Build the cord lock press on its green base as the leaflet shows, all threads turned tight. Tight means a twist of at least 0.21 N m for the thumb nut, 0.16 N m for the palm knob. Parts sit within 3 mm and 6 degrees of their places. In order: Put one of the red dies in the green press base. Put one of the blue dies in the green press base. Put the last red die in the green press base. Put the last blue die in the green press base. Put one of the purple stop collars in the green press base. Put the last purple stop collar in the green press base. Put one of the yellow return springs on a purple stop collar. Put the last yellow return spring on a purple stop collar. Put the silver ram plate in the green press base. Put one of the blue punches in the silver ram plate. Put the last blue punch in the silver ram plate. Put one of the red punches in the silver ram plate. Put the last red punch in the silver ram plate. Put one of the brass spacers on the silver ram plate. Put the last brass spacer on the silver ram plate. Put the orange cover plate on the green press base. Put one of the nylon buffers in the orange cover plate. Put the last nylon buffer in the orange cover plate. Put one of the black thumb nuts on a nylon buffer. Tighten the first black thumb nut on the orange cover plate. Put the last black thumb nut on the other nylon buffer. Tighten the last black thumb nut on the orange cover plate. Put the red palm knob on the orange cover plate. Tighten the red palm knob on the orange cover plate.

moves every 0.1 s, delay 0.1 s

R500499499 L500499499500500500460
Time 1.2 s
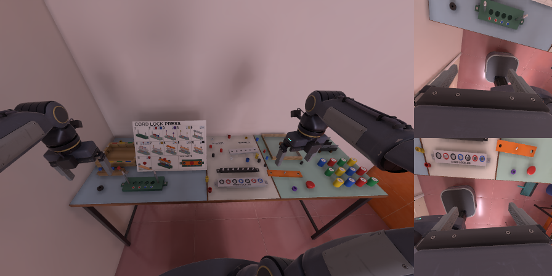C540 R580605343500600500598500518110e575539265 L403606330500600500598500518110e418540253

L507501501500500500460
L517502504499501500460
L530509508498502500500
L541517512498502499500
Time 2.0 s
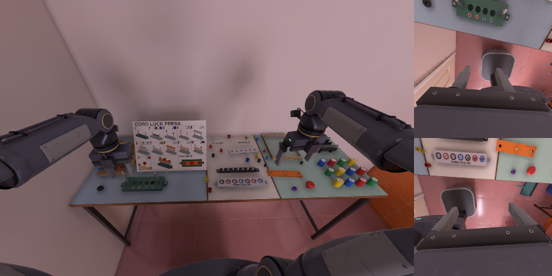C540 R580605343500600500598500518110e575539265 L427618337501600495599500514047e420541262

L547529513498502499500
L548529514498502499500
L547529514497502499500
L548529514497502499500
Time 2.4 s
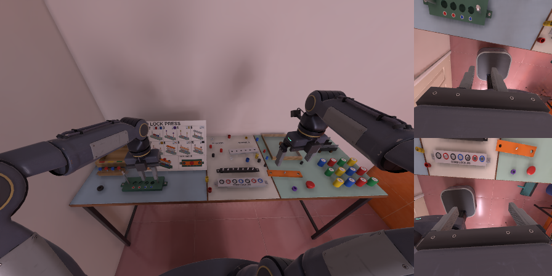C540 R580605343500600500598500518110e575539265 L446630343500600491599501511036e424544276

L548530514498502499500
L547529514498502499500
L547529513498502500500
L548529514497502500500
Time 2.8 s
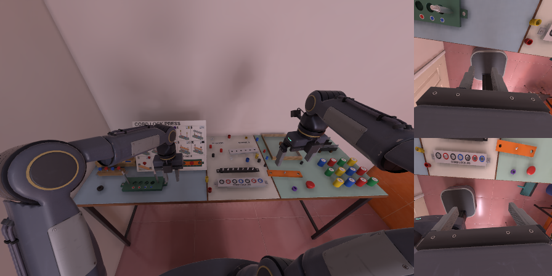C540 R580605343500600500598500518110e575539265 L466642349501599486600500508036e433550291

L546529514498502499500
L546530514498502499500
L545530513498502499500
L546532513498502500500
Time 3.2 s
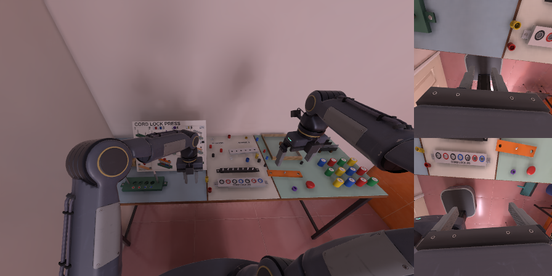C540 R580605343500600500598500518110e575539265 L486655355501598482600500506036e446560304

L541531512498502500500
L534528510
L524522507500501499500
L516517504
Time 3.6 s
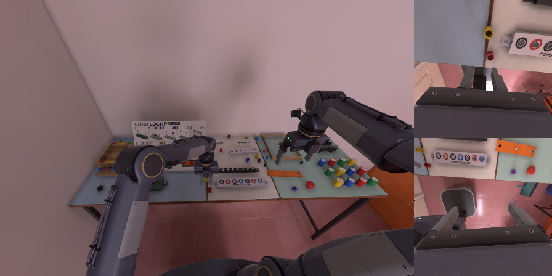C540 R580605343500600500598500518110e575539265 L502667360500598479600501503036e460574314

L508510502
hold
hold
L499499499
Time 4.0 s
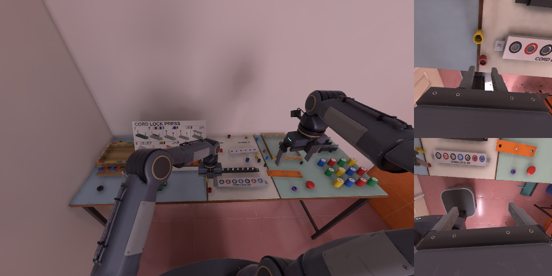C540 R580605343500600500598500518110e575539265 L505671361500598480600500503036e463578316

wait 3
L499498498
hold
L499499499
hold
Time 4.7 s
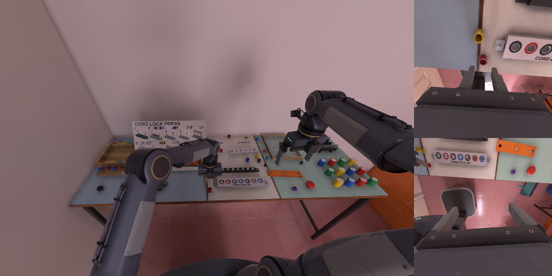C540 R580605343500600500598500518110e575539265 L505671360500598480600500503036e463578316

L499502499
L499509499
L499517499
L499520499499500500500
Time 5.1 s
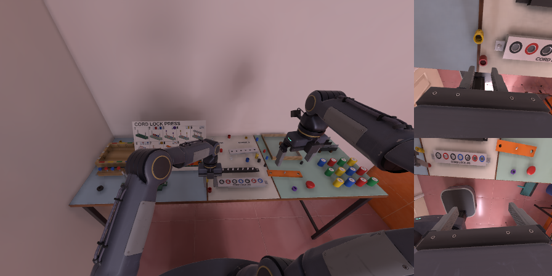C540 R580605343500600500598500518110e575539265 L505673361501598480600500503036e463579316

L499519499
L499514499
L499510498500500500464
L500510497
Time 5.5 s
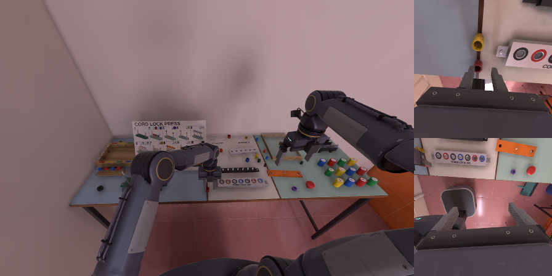C540 R580605343500600500598500518110e575539265 L505679361500598479600500503036e464583318

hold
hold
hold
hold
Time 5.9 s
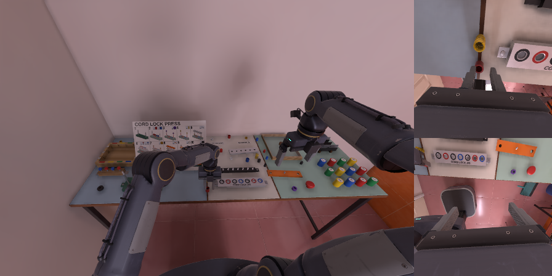C540 R580606343500600500598500518110e575539266 L504679362498598480600503503024e465583319

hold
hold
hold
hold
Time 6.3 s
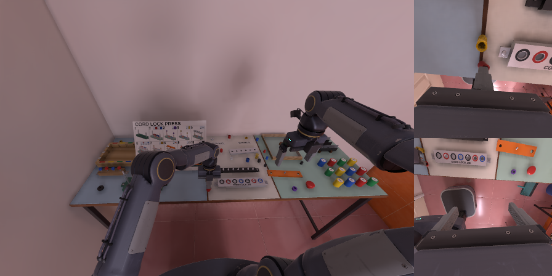C540 R580606343500600500598500518110e575539266 L504677362499598480600502503000e465582318

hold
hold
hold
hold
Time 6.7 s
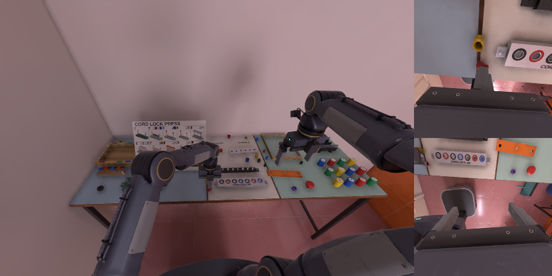C540 R580605343500600500598500518110e575539266 L505677362500598480600501503000e465582318

hold
L500523491499500499536
L500527490498501499500
L499519489
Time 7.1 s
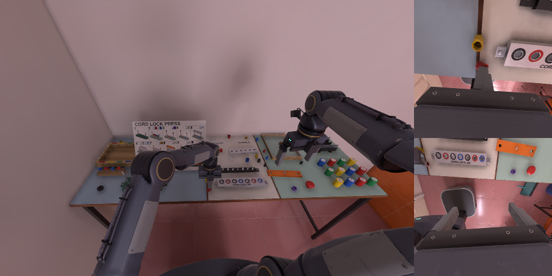C540 R580605343500600500598500518110e575539266 L505677362501598481600500503000e464582318

L498508489497501500500
L497499490
L500492493
L501489497
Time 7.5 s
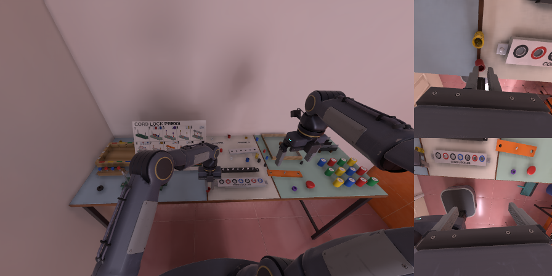C540 R580605343500600500598500518110e575539265 L505677360500598479600500502026e464581317

hold
L499498499
R499500499
L498500500
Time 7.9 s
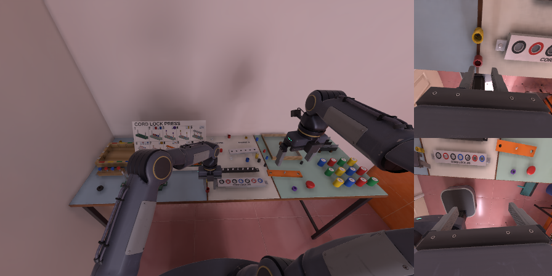C540 R580605343500600500598500518110e575539265 L505675359501598478600500502036e463580317

L493503502
L488507504501499500500
L490511503
L495514500
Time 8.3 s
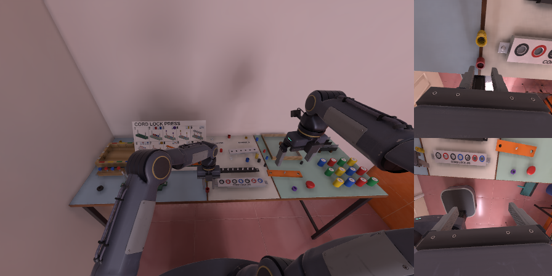C540 R580605343500600500598500518110e575539265 L503676360501598479600499503036e462580317

L499512499
L499507499
hold
L499501499
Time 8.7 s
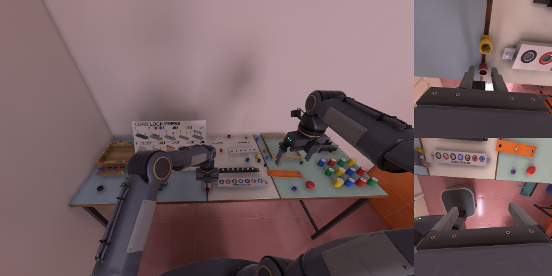C540 R580605343500600500598500518110e575539265 L502681361501598479600499503036e462582318

hold
L500500499500500500464
hold
hold
L499499499
